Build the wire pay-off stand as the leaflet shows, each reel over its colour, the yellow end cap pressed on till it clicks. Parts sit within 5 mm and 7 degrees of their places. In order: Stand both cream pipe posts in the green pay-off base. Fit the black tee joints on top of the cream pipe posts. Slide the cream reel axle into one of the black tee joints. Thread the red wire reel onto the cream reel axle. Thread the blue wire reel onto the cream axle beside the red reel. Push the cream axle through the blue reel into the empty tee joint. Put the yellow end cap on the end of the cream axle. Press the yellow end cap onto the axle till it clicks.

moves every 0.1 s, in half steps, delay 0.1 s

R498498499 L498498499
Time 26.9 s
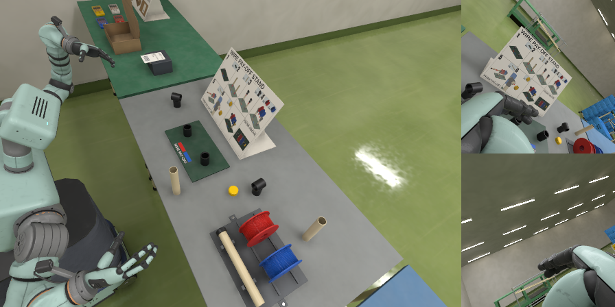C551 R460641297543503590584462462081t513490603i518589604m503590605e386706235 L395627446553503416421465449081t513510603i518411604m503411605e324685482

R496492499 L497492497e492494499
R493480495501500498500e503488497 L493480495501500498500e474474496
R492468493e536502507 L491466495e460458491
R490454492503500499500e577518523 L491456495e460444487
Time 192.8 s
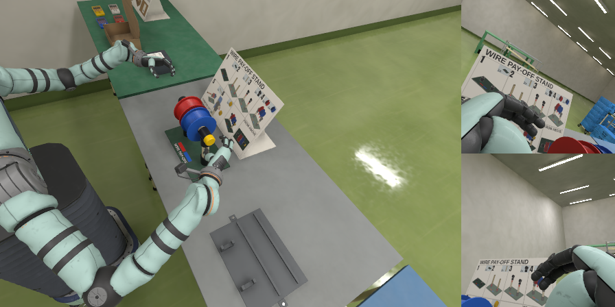C551 R502639368474544586578457545046t512510604i518569605m504568605e444659276 L449642458550518415414500449045t512490604i518432606m503432605e341667470

Rt501501500i499499500
R496496498t501501500
hold
hold
L502498496t501497500i500503500m500503500
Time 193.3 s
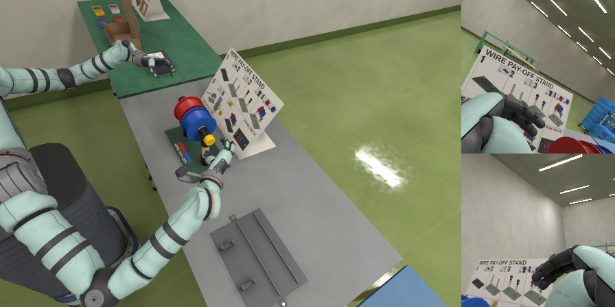C551 R502638367474544586578458545045t513511604i517568605m504568605e444659275 L449642458550518415414500449045t512490604i518432606m503432605e341667470

L507502490t501495500i500505500m500505500
L518506482i500505500m500505500
L525508477t500495500i500506500m500505500
L529510474t500496500i500506500m500505500
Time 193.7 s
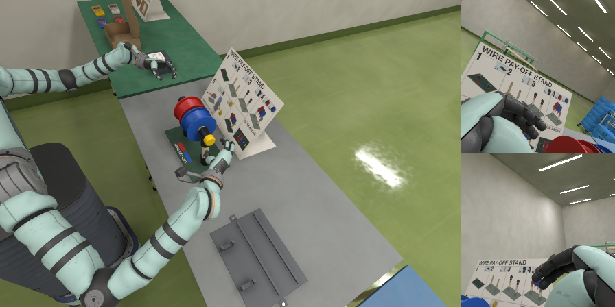C551 R502638367474544586578458545045t513511604i517568605m504568605e444659275 L453644455550518415414500449035t513485604i518437606m503437605e345668468

L529508472t500496500i500507500m500505500
L529510472t500496500i500507500m500505500
L528510471t500496500i500507500m500505500
L524508474t500496500i500507500m500505500
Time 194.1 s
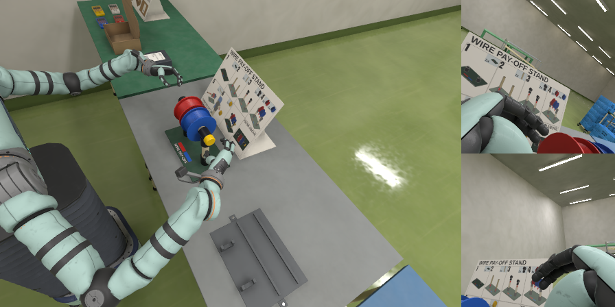C551 R502638367474544586578458545045t513511604i517568605m504568605e444659275 L460647448550518415414500449024t513481604i518446606m503443605e350668464

L521506475t500496500i500507500m500505500
L519506476t500495500i500507500m500505500
L516506477t500495500i500507500m500506500
L513504478t500495500i500507499m500506500
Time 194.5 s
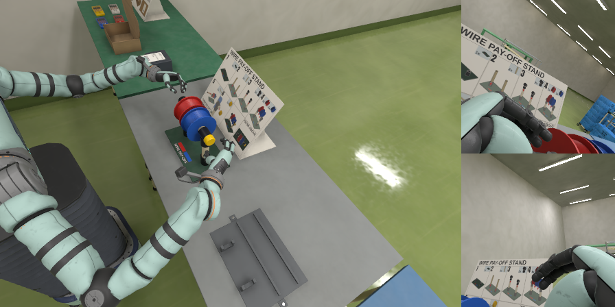C551 R502638367474544586578458545045t513511604i517568605m504568605e444659275 L465649443550518415414500449011t513475605i518454606m503450606e354668461

L513502478t500495500i500505499m500506500
L512502479t499495500m500506500
L510502480t499495500m500505500
L507502486t500495500
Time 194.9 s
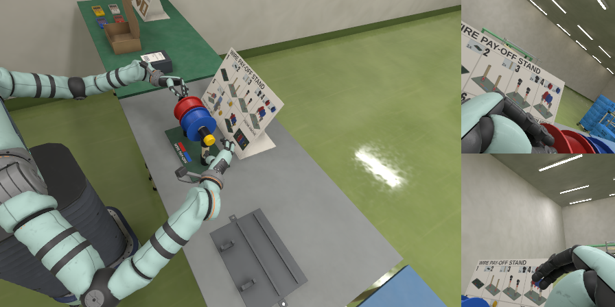C551 R502638367474544586578458545045t513511604i517568605m504568605e444659275 L469650438550518415414500449000t513470605i518458605m503457606e357668458

L504500491t500495500
L500498496t500494500
Lt501493497i499505498m500502498
L497496496t501489496i499507497m501504498
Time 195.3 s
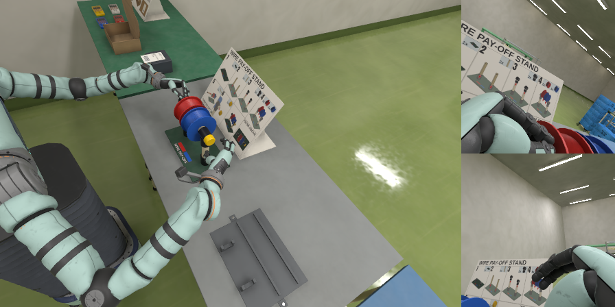C551 R502638367474544586578458545045t513511604i517568605m504568605e444659275 L470651437550518415414500449000t512466605i518458606m503458605e358668457

L498496495t501495498i499504499m500502499
L501496494t501496499i500503499m500501500
L504498493
L503498495
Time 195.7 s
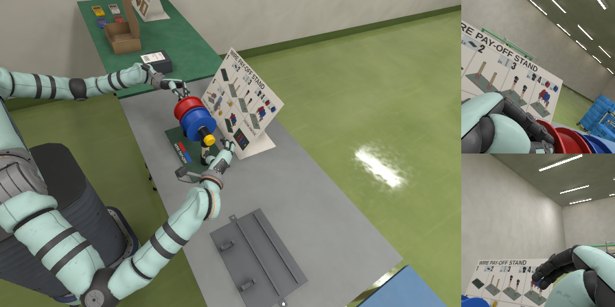C551 R502638367474544586578458545045t513511604i517568605m504568605e444659275 L471651436550518415414500449000t512465604i518458605m503459605e359668457

L502496496t501496499
L504496497
L504496496
L504494496t501497499
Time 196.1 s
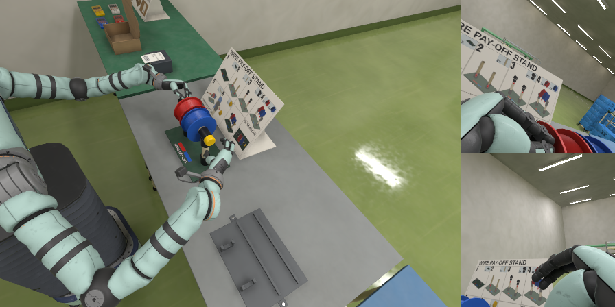C551 R502638367474544586578458545045t513511604i517568605m504568605e444659275 L472651435550518415414500449000t512466605i518459605m503459605e360668456

L504494497i499502499
L501496498
L501498498t501496498i500502499
hold
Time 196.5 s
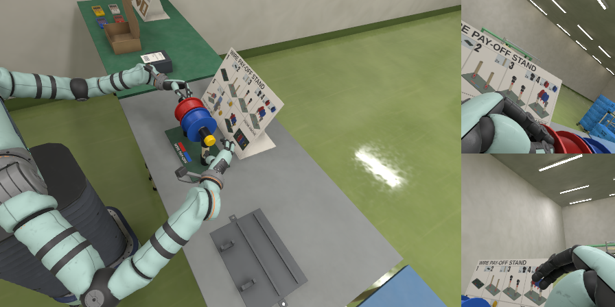C551 R502638367474544586578458545045t513511604i517568605m504568605e444659275 L473651435550517415414500449000t512466604i518458605m503459605e361667455

hold
R498496499 L496496500
L494496504
L492496507
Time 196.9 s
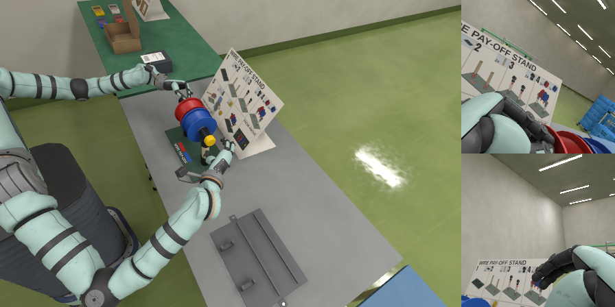C551 R502638367474544586578458545045t513511604i517568605m504568605e444659275 L473651435550518415414500449000t512466604i518458605m503459605e361667456

L491496509
L492496507
L493496505
Lt500497499
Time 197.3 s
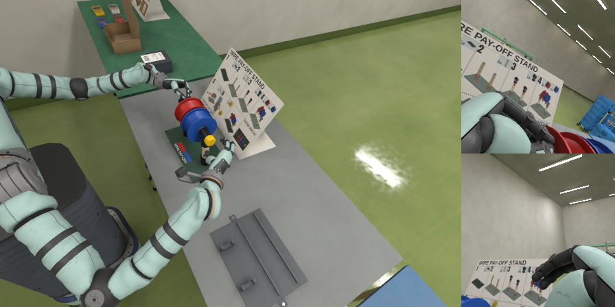C551 R502638367474544586578458545045t513511604i517568605m504568605e444659275 L472651437550518415414500449000t512466604i518458605m503459605e360667456

hold
hold
L493496505
L488494512
L483490521
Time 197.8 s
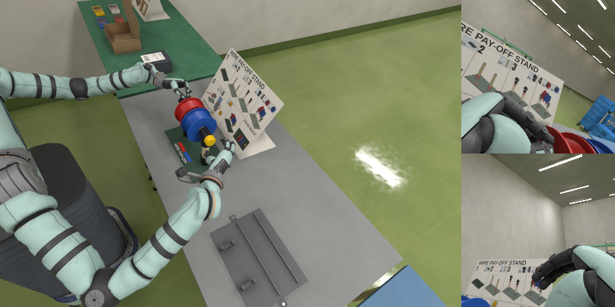C551 R502638367474544586578458545045t513511604i517568605m504568605e444659275 L472650438550518415414500449000t512466604i518458605m503459605e359667457

L477488529
L469486536
L463482542i500502499m500500499
L455480545t500504500i500495501m500493501
